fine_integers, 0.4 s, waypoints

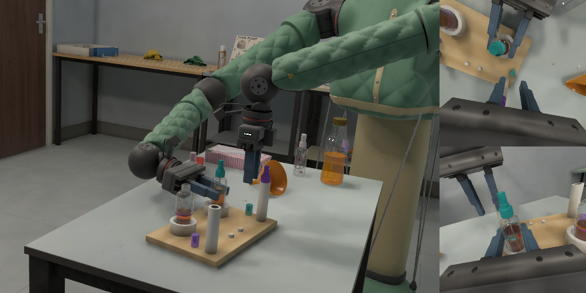R 919 56 68, -24 96 -14, 97 24 0, 35. L 863 98 110, 0 0 -100, -93 -36 0, 30. Base. Camera 1727 757 449, -73 -64 -25, -67 73 9
91867,5625,6843,-11199,-14264,-9697,3452,86260,9822,11047,-25904,17707,28,3045,0,0,0

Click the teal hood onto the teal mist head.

91861,5684,6856,-11221,-14169,-9842,3152,86252,9877,7860,-25904,17704,6,3045,30,-39,-8
